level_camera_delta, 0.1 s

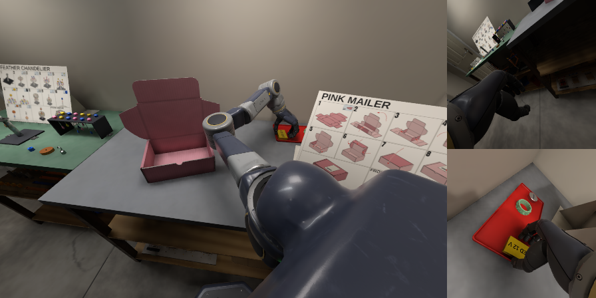R 296 412 616, -1 100 0, 99 1 -10, 48, tips 15 14 124, 21 77 125, 4 79 125, -13 76 121, -27 78 109. L -496 492 -83, -6 97 25, 24 26 -93, 34, tips 15 -23 124, 21 -71 125, 4 -72 125, -13 -71 122, -28 -73 109. Base. Head -50 40. Camera 1235, 0 64 77, 100 0 0

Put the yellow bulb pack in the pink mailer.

R496503500499500499493t501506500i500500500m500500500r500500500l500500500 L500500501500500500501t500499500i500500500m500500500r500500500l500500500 B500500500
